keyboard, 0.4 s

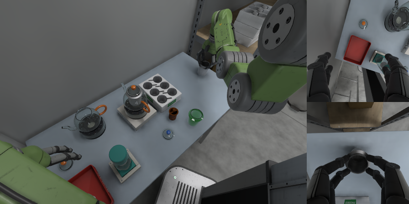R 318 585 711, 0 100 0, 65 0 -76, 39, tips 19 -28 146, 18 28 146, -18 27 146, -18 -28 146. L -264 440 67, 0 100 0, 50 0 87, 126, tips 18 74 147, 18 -74 147, -18 -74 147, -18 74 147. Base. Camera 675, 1 81 58, 100 -1 0

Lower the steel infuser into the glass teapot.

R> a35 r45 s12 x15
